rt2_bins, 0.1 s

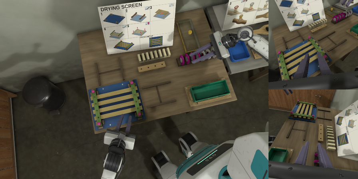R 547 -284 975, 25 68 -69, 94 -34 0, 30. L 472 189 976, 52 -52 -68, -71 -71 0, 29. Base. Camera 366 203 1921, 21 -13 -97, -54 -84 -1

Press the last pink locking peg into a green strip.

1 128 128 128 128 128 128 196 128 128 128 128 128 128 197 128 128 128
